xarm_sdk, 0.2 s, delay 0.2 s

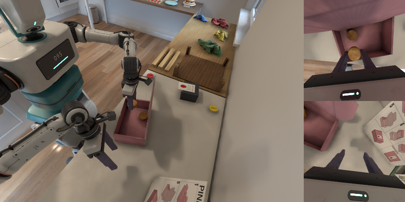R 500 -281 147, 37 -9 -93, 40 -89 24, 76. L 478 18 127, 0 0 -100, 6 -100 0, 49. Base. Camera 652 -439 740, -9 63 -77, 97 24 8
right.set_servo_cartesian([499.9, -281.4, 146.6, 165.3, -16.9, 28.4])
right.set_gripper_position(508)
left.set_servo_cartesian([477.8, 17.5, 126.6, -180.0, 0.0, 3.2])
left.set_gripper_position(326)
base.move(0.0, 0.0, 0.0)

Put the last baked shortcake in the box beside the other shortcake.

right.set_servo_cartesian([499.8, -281.4, 146.6, 165.3, -16.8, 28.4])
left.set_servo_cartesian([477.8, 17.6, 63.2, -180.1, -0.1, 3.2])
left.set_gripper_position(322)
